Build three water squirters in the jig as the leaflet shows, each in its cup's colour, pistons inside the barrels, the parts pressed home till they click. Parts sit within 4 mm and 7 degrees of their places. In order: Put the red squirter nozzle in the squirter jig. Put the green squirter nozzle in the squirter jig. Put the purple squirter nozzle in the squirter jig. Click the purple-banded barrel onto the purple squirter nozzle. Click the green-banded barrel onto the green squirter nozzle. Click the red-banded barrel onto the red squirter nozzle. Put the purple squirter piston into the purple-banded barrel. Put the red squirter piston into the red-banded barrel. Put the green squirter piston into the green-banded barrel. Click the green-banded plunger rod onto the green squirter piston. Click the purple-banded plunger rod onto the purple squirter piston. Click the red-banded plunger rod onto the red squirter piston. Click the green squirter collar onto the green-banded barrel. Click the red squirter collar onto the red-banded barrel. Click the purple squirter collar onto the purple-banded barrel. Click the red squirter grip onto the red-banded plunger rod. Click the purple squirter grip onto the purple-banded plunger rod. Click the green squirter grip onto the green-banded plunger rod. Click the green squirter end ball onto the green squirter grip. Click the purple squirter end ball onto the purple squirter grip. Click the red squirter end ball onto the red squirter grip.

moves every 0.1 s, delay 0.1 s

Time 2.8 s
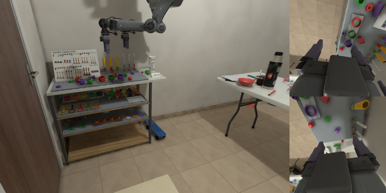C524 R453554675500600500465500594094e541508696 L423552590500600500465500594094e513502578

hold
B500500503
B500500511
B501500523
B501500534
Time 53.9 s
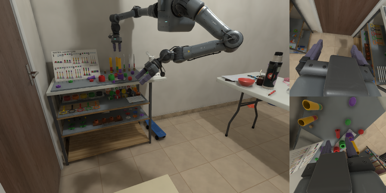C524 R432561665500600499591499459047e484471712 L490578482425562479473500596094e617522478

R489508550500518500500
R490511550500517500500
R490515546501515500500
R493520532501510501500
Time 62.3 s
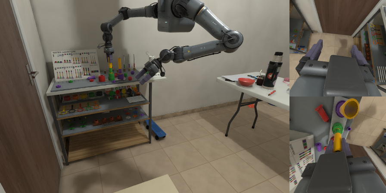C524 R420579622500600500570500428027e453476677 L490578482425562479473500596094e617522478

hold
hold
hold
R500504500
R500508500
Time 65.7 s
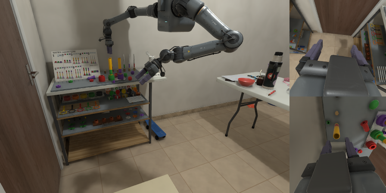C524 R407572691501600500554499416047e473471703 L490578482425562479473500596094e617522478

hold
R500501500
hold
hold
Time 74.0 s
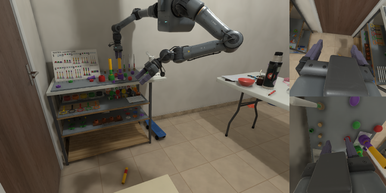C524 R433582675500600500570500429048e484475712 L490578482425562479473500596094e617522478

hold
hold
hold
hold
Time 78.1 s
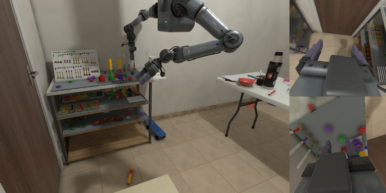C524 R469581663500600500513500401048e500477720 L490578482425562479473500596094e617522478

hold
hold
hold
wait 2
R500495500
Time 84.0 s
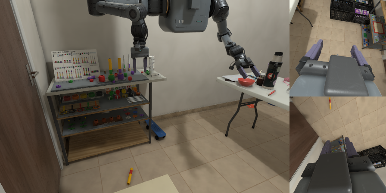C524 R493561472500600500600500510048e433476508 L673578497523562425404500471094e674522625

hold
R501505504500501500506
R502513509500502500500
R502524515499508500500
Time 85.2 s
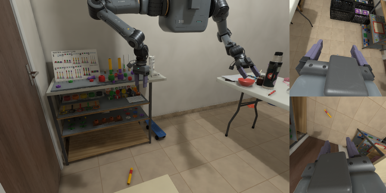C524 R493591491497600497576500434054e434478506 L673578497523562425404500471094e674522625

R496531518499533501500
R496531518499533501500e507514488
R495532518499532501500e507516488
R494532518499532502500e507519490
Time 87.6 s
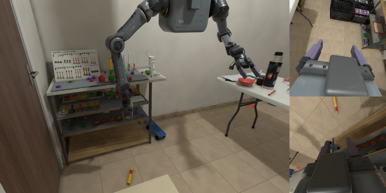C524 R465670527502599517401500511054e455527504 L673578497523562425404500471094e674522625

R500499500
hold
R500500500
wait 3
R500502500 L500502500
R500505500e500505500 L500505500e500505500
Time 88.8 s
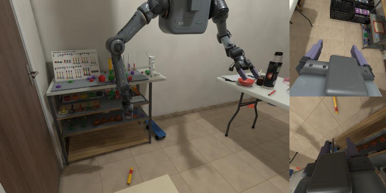C524 R465673527502599517401500511054e455530503 L673581497523562425404500471094e674525625

R500520500e500520500 L500520500e500520500
R500522500e501522500 L500522500e499521500
R500525500e503524501 L500525500e498522500
R500523500e502523501 L500523500e499522500
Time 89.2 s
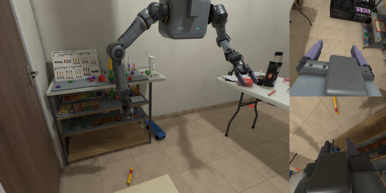C524 R465681527502599517401500511054e455539504 L673589497523562425404500471094e674534625

R501521500e500521500 L500521500e500521500
R500521500e500521500 L500521500e500521500
R500521500e500521500 L500521500e500521500
R500522501e501522500 L500521500e499521500
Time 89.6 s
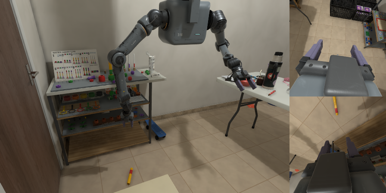C524 R465693527502599517401500511054e456549504 L673600497523562425404500471094e674544624

R500520500e500520500 L500520500e500520500
R500519500e499519500 L500520500e500520500
R500519500e499519500 L500519500e501519500
R500520500e500520500 L500520500e500520500
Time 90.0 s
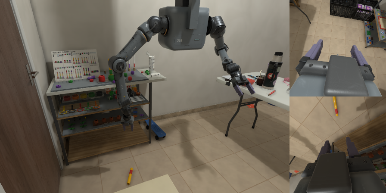C524 R465702527502599517401500511054e456558504 L673610497523562425404500471094e674553624

R500520500e500520500 L500520500e500520500
R500519500e499519500 L500519500e500520500
R500520500e500520500 L500520500e500520500
R500520500e500520500 L500521500e500520500
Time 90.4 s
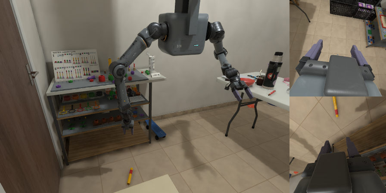C524 R465711527502599517401500511054e456567504 L673619497523562425404500471094e674562624

R500520500e500520500 L500520500e500520500
R500519500e500519500 L500519500e500519500
R500519500e500519500 L500519500e500519500
R500519500e500519500 L500519500e500519500
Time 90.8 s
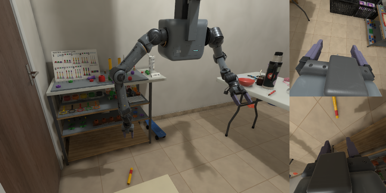C524 R465720527502599517401500511054e456576504 L673628497523562425404500471094e674571624

R500519500e500519500 L500519500e500519500
R500519500e500519500 L500519500e500519500
R500519500e500519500 L500519500e500519500
R500519500e500519500 L500518500e500519500
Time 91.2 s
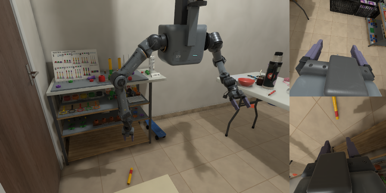C524 R465728527502599517401500511054e456585504 L673636497523562425404500471094e674579624

R500519500e499519500 L500518500e501519500
R500520500e500520500 L500520500e500520500
R500519500e500519499 L500520500e500520500
R500519500e500520500 L500520500e500520500
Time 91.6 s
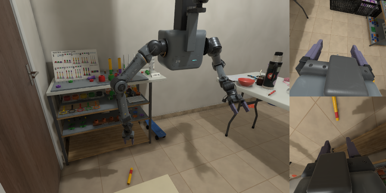C524 R465737527502599517401500511054e456594504 L673645497523562425404500471094e674588624

R500520500e500520500 L500520500e500520500
R500521500e500521500 L500520500e500520500
R500520500e500520500 L500520500e500520500
R500519500e499519500 L500519500e500519500
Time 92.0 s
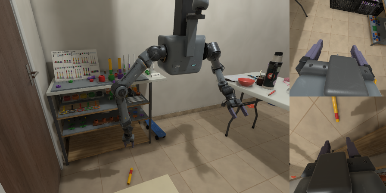C524 R465746527502599517401500511054e456603504 L673654497523562425404500471094e674597624

R500519500e500519500 L500520500e500519500
R500520500e500520500 L500520500e500519500
R500519500e500519500 L500519500e500519500
R500519500e500519500 L500519500e500519500
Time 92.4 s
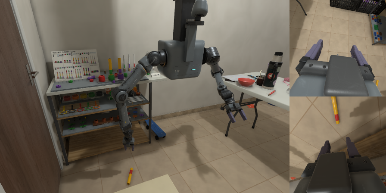C524 R465755527502599517401500511054e456611504 L673663497523562425404500471094e674606624

R500519500e500519500 L500519500e500519500
R500519500e500519500 L500519500e500519500
R500518500e499518500 L500518500e500519500
R500516500e498516499 L500516501e501518501
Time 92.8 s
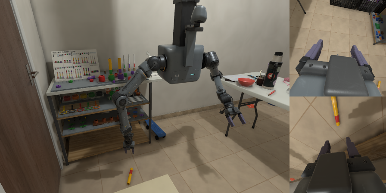C524 R465763527502599517401500511054e456620504 L673671497523562425404500471094e674614624

R500513500e496514498 L500513500e503516501
R500510500e497510499 L500509500e502512500
R500506500e499506500 L500506500e501507500
L500504500
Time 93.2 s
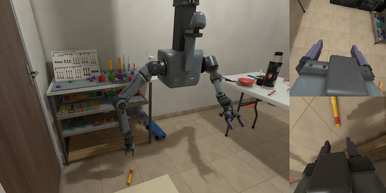C524 R466769527502599517401500511054e455626503 L673677497523562425404500471094e674621625

hold
R500501500
hold
R500501500
hold
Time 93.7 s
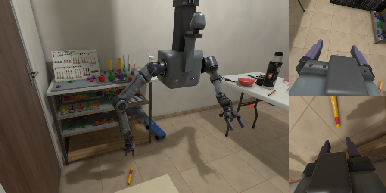C524 R465770527502599517401500511054e455627503 L673678497523562425404500471094e674622625

R500502500 L500502500
R500507500e500507500 L500507500e500507500
R500513500e500513499 L500512500e500513500
R500517500e500518499 L500517500e500518500
R500521500e501521501 L500522500e499520500
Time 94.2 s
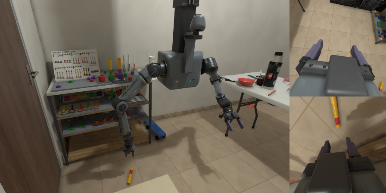C524 R465772527502599517401500511054e455630503 L673680497523562425404500471094e674625625

R500525500e503525502 L500525500e498522500
R500524500e503524501 L500524500e498522500
R501522500e501521500 L500521500e499521500
R500520500e500520500 L500520500e500520500
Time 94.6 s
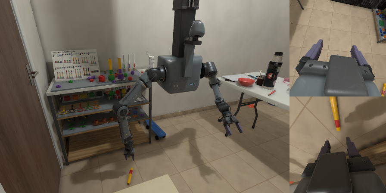C524 R465783527502599517401500511054e456640504 L673691497523562425404500471094e674635624

R500518500e499519500 L500519500e501519500
R500519500e499519500 L500519500e500519500
R500521500e500521500 L500520500e500520500
R500521500e500521500 L500521500e500521500
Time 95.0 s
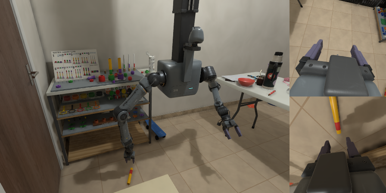C524 R465792527502599517401500511054e456649504 L673700497523562425404500471094e674643624

R500520500e500520500 L500521500e500520500
R500518500e499518500 L500519500e500519500
R500519500e500520500 L500519500e500519500
R500520500e500520500 L500519500e500519500
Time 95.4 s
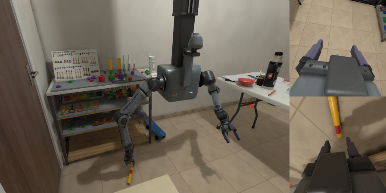C524 R466801527502599517401500511054e456658504 L673709497523562425404500471094e674652624

R500519500e500519500 L500519500e500519500
R500518500e499518499 L500518500e500518500
R500519500e500519500 L500519500e500519500
R500518500e499518500 L500518500e501519500
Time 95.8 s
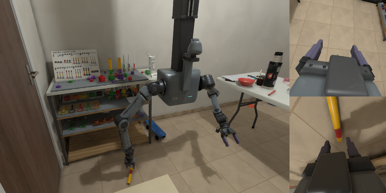C524 R465810527502599517401500511054e456666504 L673718497523562425404500471094e674661624

R500514500e496515498 L500514500e502517501
R500508500e496508498 L500508500e502511501
Le501504500
hold
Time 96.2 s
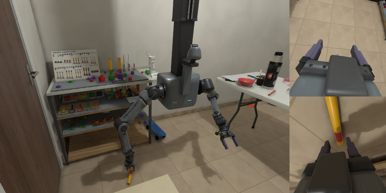C524 R466816527502599517401500511054e455673503 L673724497523562425404500471094e674668625

hold
hold
R499505500
R498509500500501500500
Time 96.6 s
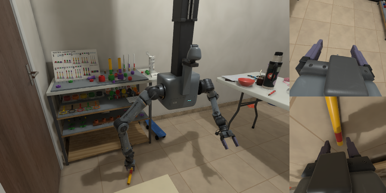C524 R465816527502599517401500511054e455673503 L673724497523562425404500471094e674668625

R498515500
R498520500
R499521500 L500500501
R500519500
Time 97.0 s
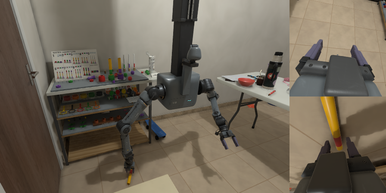C524 R464823527502599517401500512054e459678506 L673724497523562425404500471094e674668625

R500514501
R500510500500500501460
R499506499500500501460
R499503499500500500460
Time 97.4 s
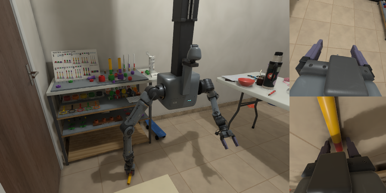C524 R465829527502599517401500512054e465684509 L673724497523562425404500471094e674668625

R499501500500500500460
R500500500500500500466
hold
hold
hold
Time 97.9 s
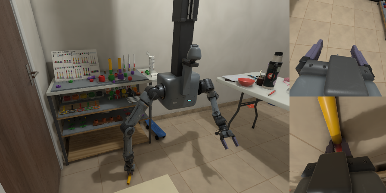C524 R464830527502599517401500512026e466685509 L673724497523562425404500471094e674668625

hold
R500499500
R500497500e501497498 L500497500e501497499
R500494500e502494499 L500493500e501493499
R500491500e501491500 L500491500e500490500
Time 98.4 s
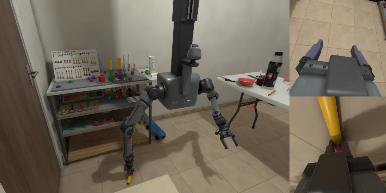C524 R464828527502599517401500512026e466684509 L673723497523562425404500471094e674667625

R500488501e500488501 L500488500e499488500
R500484500e500484500 L500485500e499485500
R499481500e500481500 L500482500e500481500
R499479500e499479500 L500479500e501480500
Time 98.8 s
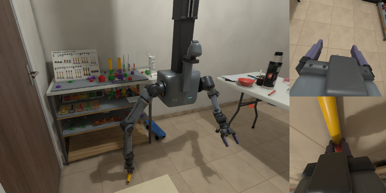C524 R464822527502599517401500512026e466679509 L673716497523562425404500471094e674662625

R500476500e496477498 L500476500e501479500
R500476500e496476498 L500477500e501479500
R500479500e499479499 L500479500e501480500
R500481500e500481500 L500480500e500481500
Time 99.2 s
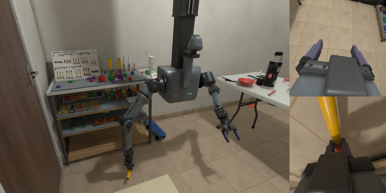C524 R464813527502599517401500512026e464669508 L673707497523562425404500471094e675652625

R501481500e500481500 L500481500e500481500
R501481500e500481500 L500481500e500481500
R500480500e500480500 L500480500e500481500
R500481500e501481501 L500481499e500481500
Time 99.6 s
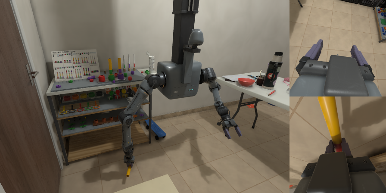C524 R464803527502599517401500512026e464660508 L673697497523562425404500471094e675644625

R500481500e501481501 L500481500e500480500
R500479500e500479500 L500479500e500480500
R500480500e500480500 L500480500e500480500
R500481500e501481500 L500482500e500481500
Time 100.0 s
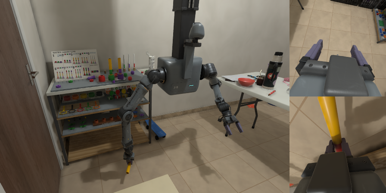C524 R464794527502599517401500512026e464651508 L673688497523562425404500471094e675635625

R500480500e500480500 L500480500e500480500
R500480500e500480500 L500479500e500480500
R500481500e500481500 L500480500e500480500
R500481500e500481500 L500481500e500481500
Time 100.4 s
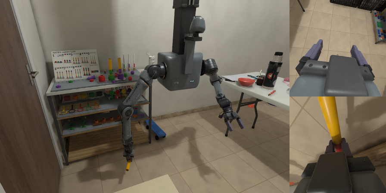C524 R464785527502599517401500512026e464642508 L673679497523562425404500471094e675626625

R500480500e500480500 L500481500e500481500
R500481500e501480500 L500481500e499481500
R500481500e501481500 L500481500e499481500
R500481500e500481501 L500481500e500481500
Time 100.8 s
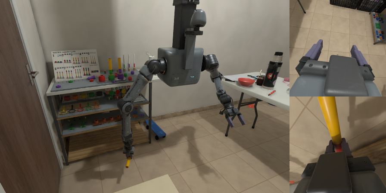C524 R464777527502599517401500512026e464633508 L673671497523562425404500471094e675617625

R500481500e500481501 L500481500e500481500
R500479500e499479499 L500479500e501480500
R500479500e499479499 L500480500e501480500
R500481500e501481500 L500481500e500481500
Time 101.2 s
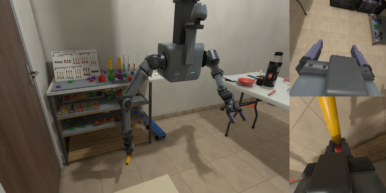C524 R464767527502599517401500512026e464624508 L673662497523562425404500471094e675608625

R500482500e502482501 L500482500e499481500
R500481500e501480501 L500481500e500480500
R500479500e499479500 L500479500e500480500
R500479500e499479499 L500479500e500480500
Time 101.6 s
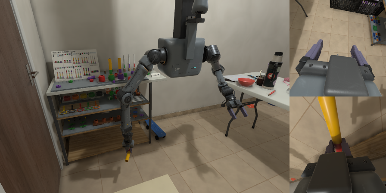C524 R464759527502599517401500512026e464616508 L673653497523562425404500471094e675599625

R500480500e500480500 L500480500e500480500
R500481500e500481501 L500481500e500480500
R500481500e501481500 L500481500e500481500
R500480500e500480500 L500480500e500481500
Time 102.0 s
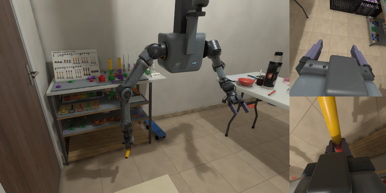C524 R464750527502599517401500512026e464607508 L673644497523562425404500471094e675590625

R500480500e500480500 L500480500e500480500
R499480500e500480500 L500480500e500480500
R500480500e500480500 L500481500e500480500
R500480500e500480500 L500480500e500480500
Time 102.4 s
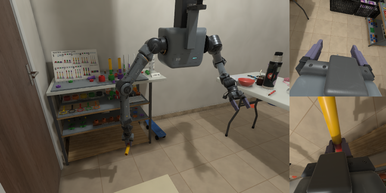C524 R464741527502599517401500512026e464598508 L673635497523562425404500471094e675582625

R500481500e501481500 L500480500e500481500
R500482500e502482501 L500482500e499482500
R500485500e505484503 L500485500e498482499
R500488500e506488503 L500489500e498485499
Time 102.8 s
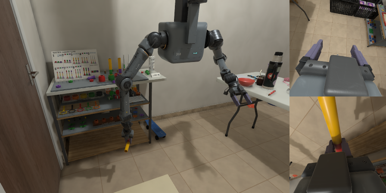C524 R464734527502599517401500512026e464589508 L673628497523562425404500471094e675573625

R501491500e503491501 L500492500e499490500
R500495500e500495500 L500495500
Re499498499 L500497500
hold
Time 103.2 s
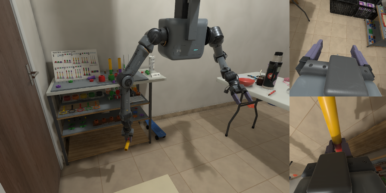C524 R464730527502599517401500512026e466585509 L673624497523562425404500471094e674568625

R500499500 L500499500
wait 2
R500499500
R500496500e499496500 L500497500e500497500
R500491500e500491500 L500491500e500491500
